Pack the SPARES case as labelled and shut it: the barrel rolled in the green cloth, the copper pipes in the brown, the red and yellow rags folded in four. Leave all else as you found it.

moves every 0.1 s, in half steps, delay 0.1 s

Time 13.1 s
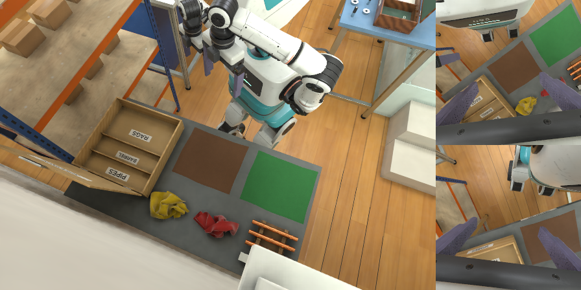C566 R471717440500600500562500422128e441665506 L497675383500600500562500422128e563637360

L500500500 B501500464
B501500469
B501500474
B501500478
B501500483
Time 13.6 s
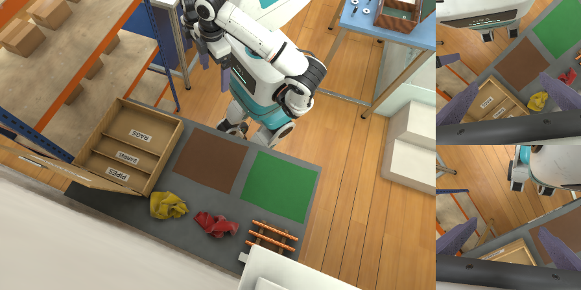C566 R471717449500600500552500415128e451665519 L490675389500600500552500415128e552637358

L502500499 B500500489
B500500494
R502500499
hold
hold
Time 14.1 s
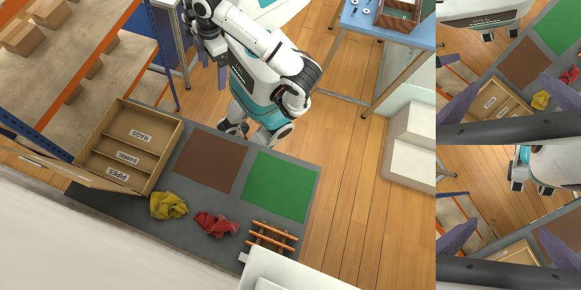C566 R471717451500600500549500413128e453665523 L488675391500600500550500413128e549637357

hold
L516526474500488500460
L530554449500476500460e537518435
L536562437500474500460e542528424
L535560439500474500460e537534425
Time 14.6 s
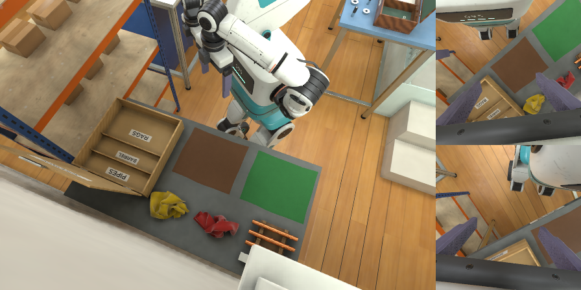C566 R471717451500600500549500413128e453665523 L492683384500600500559500419103e553639350

L534560441500472500468e540536432
L536562443500472500500e538540436
L536562440500472500500e536546437
L536560440500474500500e541546447
L536560440500474497500e540550449
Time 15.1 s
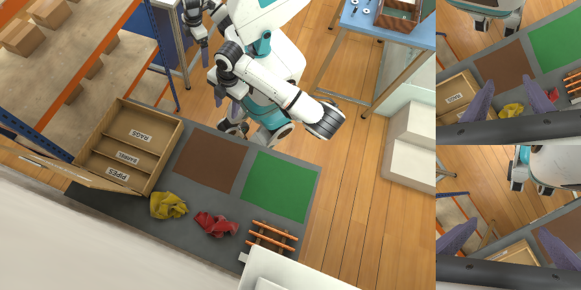C566 R471717451500600500549500413128e453665523 L502700367499600500578501438060e564650331

L536560440499474498500e536558447
L534562441499472498500e541558454
L534562441500472500500e548556464
L536560440500472500500e548560468
L536560440499474498500e541574464
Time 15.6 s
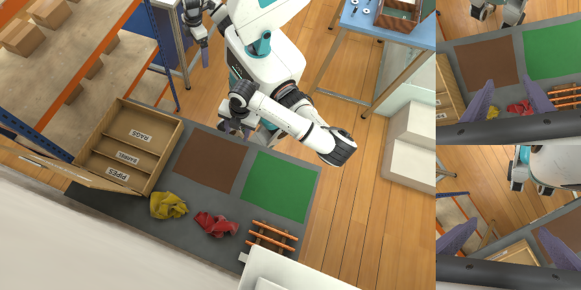C566 R471717451500600500549500413128e453665523 L511717351499600501592501460060e576666318

L536562440499474498500
L533560440497472500500
L528550436498470501500
L523540432497468502500
L521536429497468502500
